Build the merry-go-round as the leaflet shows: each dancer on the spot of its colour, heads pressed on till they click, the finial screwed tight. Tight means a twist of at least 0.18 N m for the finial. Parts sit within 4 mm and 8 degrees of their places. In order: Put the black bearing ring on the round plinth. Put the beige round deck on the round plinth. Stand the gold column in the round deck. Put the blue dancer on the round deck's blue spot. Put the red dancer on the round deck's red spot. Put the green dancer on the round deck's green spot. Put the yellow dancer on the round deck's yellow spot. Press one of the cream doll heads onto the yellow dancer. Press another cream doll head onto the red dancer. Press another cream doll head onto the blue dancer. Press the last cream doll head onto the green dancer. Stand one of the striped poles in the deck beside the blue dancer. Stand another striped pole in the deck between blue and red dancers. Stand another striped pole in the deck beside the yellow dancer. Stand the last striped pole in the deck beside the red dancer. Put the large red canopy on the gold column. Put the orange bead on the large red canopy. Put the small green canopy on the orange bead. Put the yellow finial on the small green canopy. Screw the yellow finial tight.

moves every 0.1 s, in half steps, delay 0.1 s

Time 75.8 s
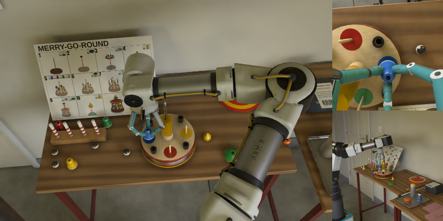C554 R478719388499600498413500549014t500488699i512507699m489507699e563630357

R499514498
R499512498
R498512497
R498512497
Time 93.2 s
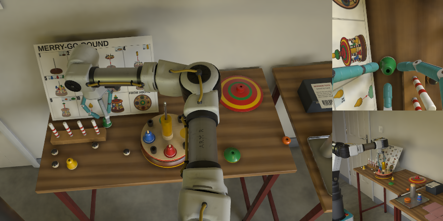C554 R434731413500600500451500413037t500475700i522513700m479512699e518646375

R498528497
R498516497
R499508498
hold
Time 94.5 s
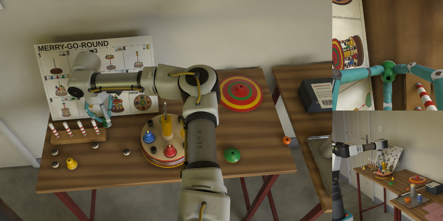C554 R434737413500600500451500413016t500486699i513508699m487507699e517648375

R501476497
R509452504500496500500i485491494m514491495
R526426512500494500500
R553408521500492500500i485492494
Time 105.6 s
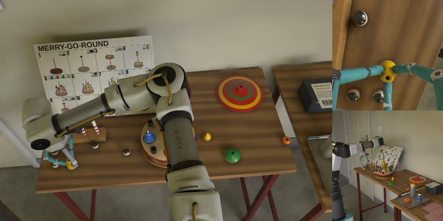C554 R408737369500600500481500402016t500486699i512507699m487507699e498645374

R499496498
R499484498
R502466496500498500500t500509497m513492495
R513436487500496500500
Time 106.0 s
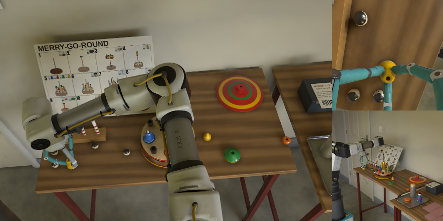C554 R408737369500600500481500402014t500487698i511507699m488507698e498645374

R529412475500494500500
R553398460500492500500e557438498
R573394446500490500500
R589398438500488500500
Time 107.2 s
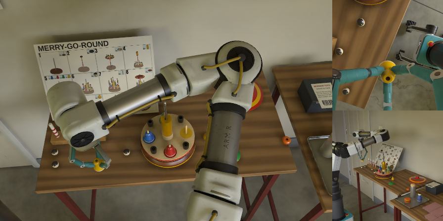C554 R447699350499600501495501400014t500487698i511507698m487507698e537623367

R638442511498488497500
R638446530498488497500
R633450548499490498500
R627458565501490497500
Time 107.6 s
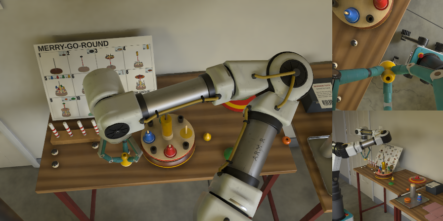C554 R469690351499600500502500400014t500487698i511507698m488507698e560622357

R620464581501490497500e601538431
R611472594501488497500e581538441
R606480604501488497500e562538452
R598490614501488497500e550538462
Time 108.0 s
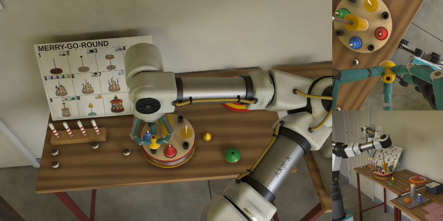C554 R488684362499600500507500400014t500487698i511507698m488507698e577628346

R589500619501490497500
R578514619502490499500
R566528612502490499500
R548546586502492499500
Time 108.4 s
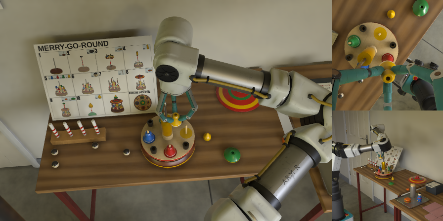C554 R503683380499600499514499401014t500487698i511507698m488507698e583633341

R530562557503492498500
R515586528503492498500t500508498i486493495m514493494
R505602511503492498500e515536491
R501598502502492499500
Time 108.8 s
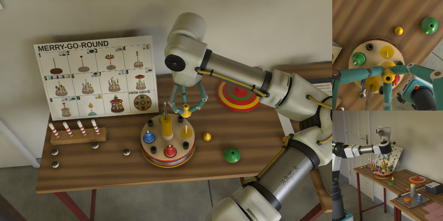C554 R510692392500600500518500402014t500487698i511507698m488507698e584639342

R499580498
R498550497
hold
hold
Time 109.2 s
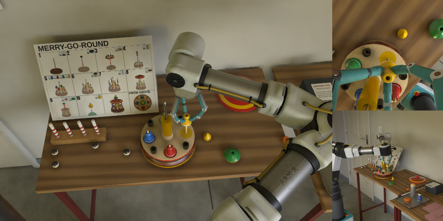C554 R510706393500600500522500402014t500487698i511507699m488507698e585643341

R498500497
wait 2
R498500497
R498504497501498497500
R498508497
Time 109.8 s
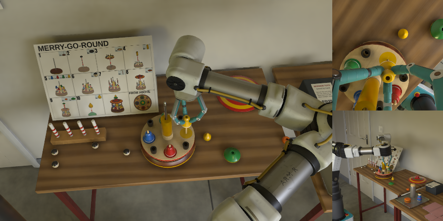C554 R510708393500600500522500402014t500487698i511507699m488507698e585644341

R498510497
R498512497501500497500
R499512498
R499512498
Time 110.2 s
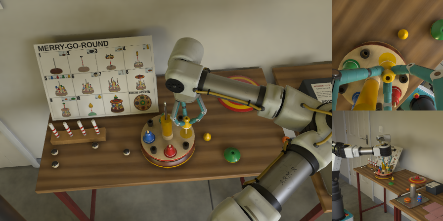C554 R510709392501600500522500403014t500487698i511507699m488507698e585644341

R499512498
R498512497
R498512497
R498514497
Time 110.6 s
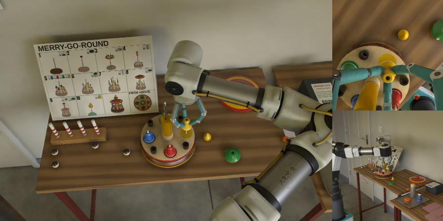C554 R510712392502600500522500402014t500487698i511507699m488507698e585645341

R499514498
R499514498
R499512498
R496512498
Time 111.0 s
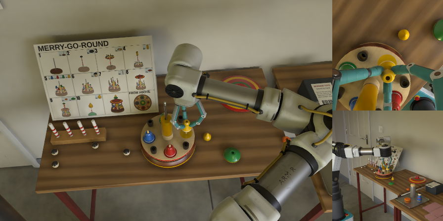C554 R510714392502600500522500402014t500487698i511507699m488507698e585646341

R496512498
R497512499
R499512498
R499512498
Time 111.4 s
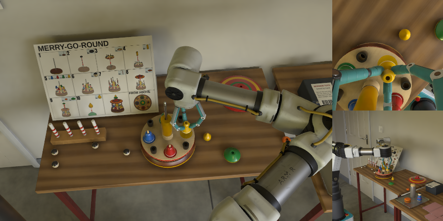C554 R510717392502600500522500402014t500487698i511507699m488507698e585647341

R499512498
R498512497
R499512498
R499512498
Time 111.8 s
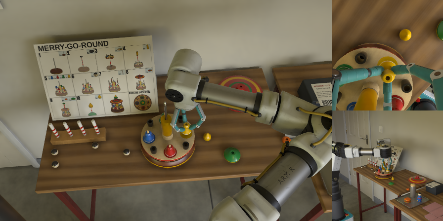C554 R510719393502600500522500402014t500487698i511507699m488507698e585648341

R499512498
R498512497
R498512497
R498510497
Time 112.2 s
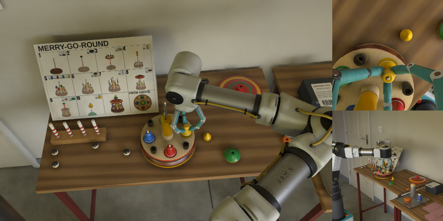C554 R510721393502600500522500402014t500487698i511507699m488507698e585649341

R499506498
hold
hold
hold
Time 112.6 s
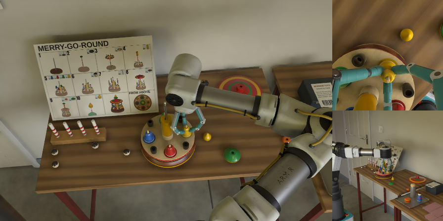C554 R510723393502600500522500402014t500487698i511507699m488507698e585650341

hold
Re504480495
Re501468497
Re501454494
Re500452496
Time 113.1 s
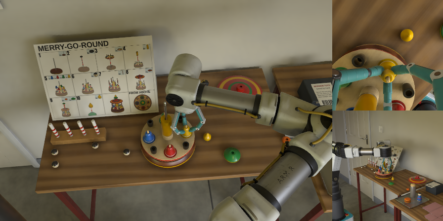C554 R510723393502600500522500402014t500487698i511507699m488507698e585647341

Re498452497
Re498450497
hold
Re491444494
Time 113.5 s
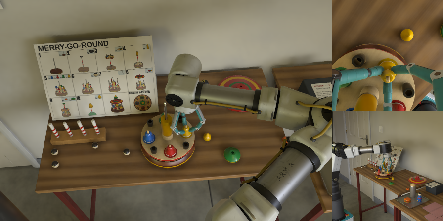C554 R510723393502600500522500403014t500487698i511506699m488507698e584640341

Rt500506498i490496496m509495497e491448496
R499496498t500501499i498499499m502499499
Rt500499500i501500500m499500500
R499496498t500499500i501500500m499501500
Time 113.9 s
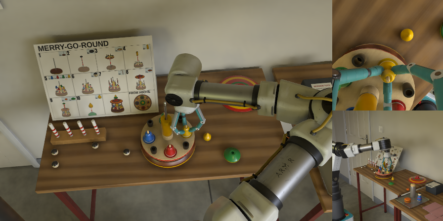C554 R510723393502600500522500403016t500486698i512507699m487507698e583632341

Rt500498500i501501500m499501500
Rt500497500i502501500m498501500
Rt500493500i507504500m494503500
Rt500493501m494504501
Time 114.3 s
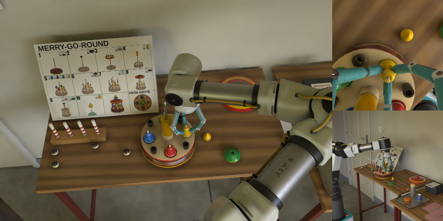C554 R510723393502600500522500402022t500483698i515508699m485509698e583631341

R498490497t500495501i505503501
R498472497t500497501
R500448496500502500500m499500500e506482487
R498416492500504500500m499500500e506470482
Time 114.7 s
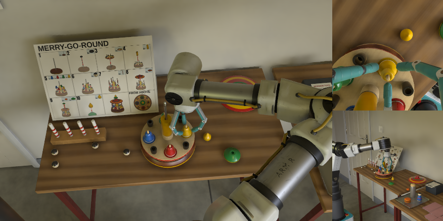C554 R510721393502600500522500402035t500476700i521512700m480512699e583631341

R496392482500506500500e509464476
R489382455500506500500e512462469
R483386426500506500500
R475404398500506500500
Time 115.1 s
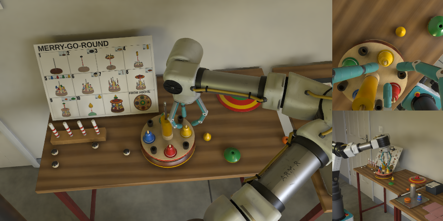C554 R509705389501600501519501402036t500475700i521512700m479512699e583625337

R467422377500506500500
R455446366498508501500e510474470
R449464372e501466478
R454482402497506499500e494468490
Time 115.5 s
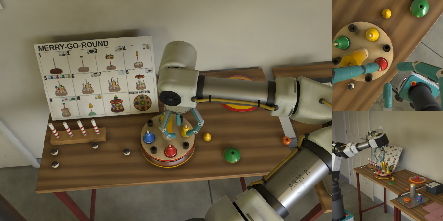C554 R504693371501600502516501401036t500475700i521512700m479512699e586621332

R461494432e484458493
R467502457e475432482
R465506465496500500500e454384463
R465504470e415324430
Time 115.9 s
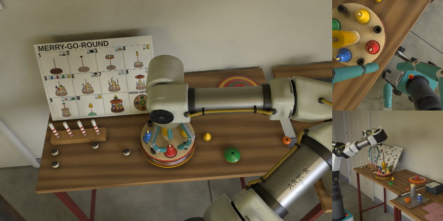C554 R498693360501600501514500401036t500475700i521512700m479512699e583613330

R477500479498502501500e403316411
R489496490503504501500e425368424
R498496497503506501500e462434453
Re489480479
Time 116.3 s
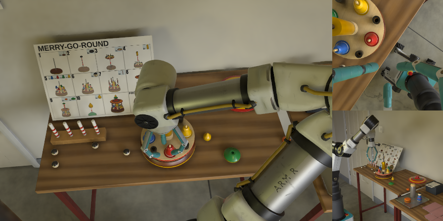C554 R494693357501600500514500401036t500475700i521512700m479512699e569587320

hold
R502498499500500500500
hold
hold
